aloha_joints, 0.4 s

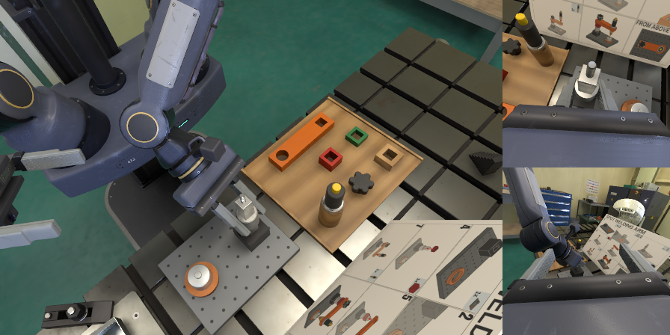R joints 34 0 1 134 77 74 21, 373 -176 285, 55 83 -7, 81 -52 27, 110. L joints -20 50 26 113 77 -66 126, 491 1 101, 71 16 -69, 22 -98 0, 35. Torso joints 399. Camera 691 -108 625, -44 29 -85, 67 74 -10
[-0.344, 0.865, 0.448, 1.970, 1.346, -1.144, 2.199, 0.32, 0.598, 0.000, 0.014, 2.336, 1.340, 1.291, 0.370, 1.00, 0.399]

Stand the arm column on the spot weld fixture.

[-0.344, 0.880, 0.442, 1.971, 1.331, -1.144, 2.215, 0.00, 0.598, 0.001, 0.014, 2.336, 1.340, 1.291, 0.370, 1.00, 0.399]
